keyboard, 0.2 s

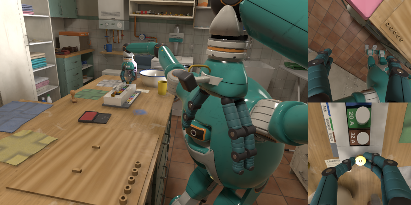R -171 403 1421, 0 100 0, -99 1 17, 16, tips 0 -17 145, 12 17 146, -12 16 147. L 113 193 322, 0 100 0, -46 0 89, 126, tips 0 75 145, 12 -74 147, -12 -74 147. Base. Camera 485, 2 36 93, 100 -5 0

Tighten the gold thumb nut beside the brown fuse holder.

R> s1 e24 x15
